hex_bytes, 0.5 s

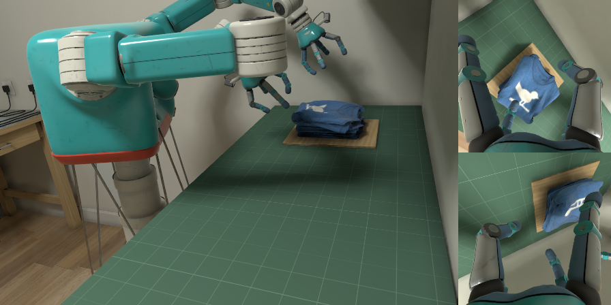R 101 236 936, 57 81 13, 80 -59 14, 60, tips 0 -37 123, 90 0 114, 0 36 123, -96 0 109. L 282 181 1113, 51 85 -10, 81 -52 -28, 90, tips 0 54 123, 96 0 108, 0 -49 123, -96 0 109. Base. Camera 393, -4 37 93, 99 11 0

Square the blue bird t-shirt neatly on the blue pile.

7B79258998D288359986880080080080080080080080080080080080081F8048928C28225B77D280076380080080080080086B800800800800800800800
